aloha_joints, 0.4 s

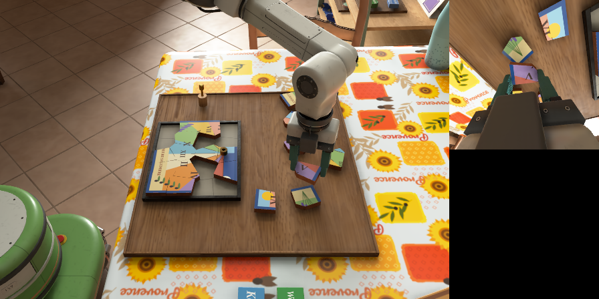R joints -31 69 98 68 -72 -74 67, 862 -85 69, 1 0 -100, -95 32 -1, 54. Torso joints 491. Base. Camera 730 -780 759, -5 74 -68, 100 3 -4
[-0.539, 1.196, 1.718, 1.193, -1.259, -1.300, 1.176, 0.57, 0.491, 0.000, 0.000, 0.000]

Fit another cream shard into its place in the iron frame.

[-0.677, 1.226, 1.869, 1.572, -1.214, -1.290, 1.382, 0.47, 0.491, 0.000, 0.000, 0.000]
